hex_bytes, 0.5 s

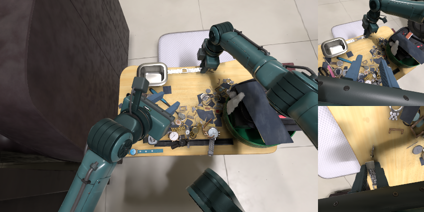R 112 713 422, -17 99 0, 0 0 -100, 18. L -26 462 180, 45 67 59, 80 0 -60, 40. Camera 729, -10 94 34, 99 10 0

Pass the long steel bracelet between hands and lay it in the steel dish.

7438063C4800800800EBF800800800800800800A34
